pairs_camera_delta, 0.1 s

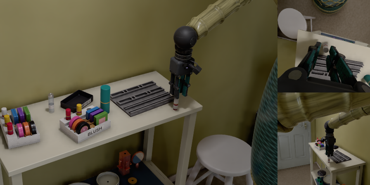R 158 -7 1687, -6 85 53, -86 23 -46, 27. Base. Camera 953, 6 -85 -52

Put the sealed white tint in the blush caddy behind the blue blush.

position x=-5 y=+12 z=+3 | base forward=+0 left=+0 turn_left=+0.0
